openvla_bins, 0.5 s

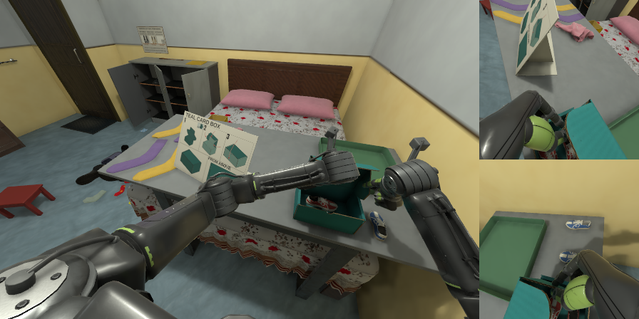R 427 91 559, -13 6 99, 85 51 8, 0, tips 15 39 124, 18 53 126, 6 45 63, -10 43 56, -22 42 51. L 258 61 598, 59 27 76, 80 -4 -60, 0, tips 16 -35 125, 16 -53 126, 7 -45 63, -10 -43 56, -22 -42 51. Base. Camera 625, 0 -76 -65

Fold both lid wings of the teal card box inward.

122 129 129 128 132 134 0 128 128 128 128 128 128 128 128 128 128 128 128 128 128 128 122 129 127 128 129 129 0 128 128 128 128 128 128 128 128 128 128 128 128 128 128 128 128 128 128
